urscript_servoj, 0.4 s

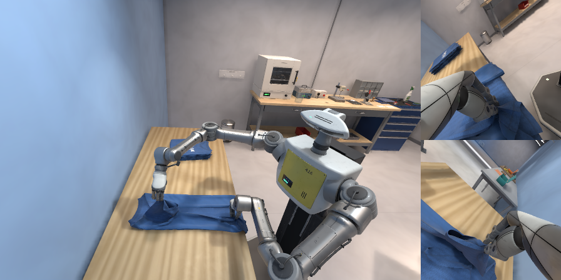R joints 64 64 -60 86 103 -55 -41, 731 -313 177, 12 -5 -99, 38 93 0, 0, tips 17 44 135, 26 57 136, 6 53 136, -11 51 131. L joints 65 20 -90 121 58 -54 4, 334 -146 31, 3 8 -100, 38 92 8, 0, tips 17 -42 135, 26 -53 135, 4 -51 135, -11 -50 131. Torso joints 739. Base. Camera 854 423 963, -41 -76 -50, -90 44 7
servoj([1.1182, 1.1161, -1.0485, 1.5079, 1.7949, -0.9582, -0.7218]) # right
rq_move(255) # right
set_thumb([0.017, 0.044, 0.135]) # right
set_index([0.026, 0.057, 0.136]) # right
set_middle([0.006, 0.053, 0.136]) # right
set_ring([-0.011, 0.051, 0.131]) # right
servoj([1.1299, 0.3435, -1.5646, 2.1115, 1.0085, -0.9499, 0.0668]) # left
rq_move(255) # left
set_thumb([0.017, -0.042, 0.135]) # left
set_index([0.026, -0.053, 0.135]) # left
set_middle([0.004, -0.051, 0.135]) # left
set_ring([-0.011, -0.050, 0.131]) # left
set_torso([0.739])
set_base([0.000, 0.000, 0.0000])

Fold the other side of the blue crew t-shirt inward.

servoj([1.1729, 1.0624, -1.0618, 1.5228, 1.7251, -0.9549, -0.6234]) # right
set_thumb([0.019, 0.060, 0.129]) # right
set_index([0.023, 0.045, 0.132]) # right
set_middle([0.006, 0.045, 0.132]) # right
set_ring([-0.011, 0.052, 0.132]) # right
servoj([1.1300, 0.3431, -1.5647, 2.1118, 1.0077, -0.9503, 0.0676]) # left
set_thumb([0.022, -0.076, 0.118]) # left
set_index([0.019, -0.033, 0.126]) # left
set_middle([0.006, -0.042, 0.130]) # left
set_ring([-0.011, -0.051, 0.132]) # left
set_base([0.000, 0.000, -0.0001])
